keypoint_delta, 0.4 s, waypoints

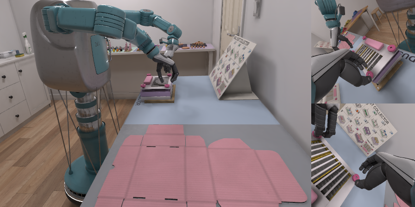R 38 304 1017, 0 100 -1, 100 0 4, 32, tips 15 23 124, 24 70 125, 6 70 125. L 57 304 1214, 0 100 1, 30 -1 95, 32, tips 16 -23 124, 24 -70 125, 6 -70 125. Base. Camera 418, -2 39 92, 100 6 0

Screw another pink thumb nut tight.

R500500500504500470493501530t500500500i500500500m500500500 L499499502472502497529500495t500500500i500501500m500500500
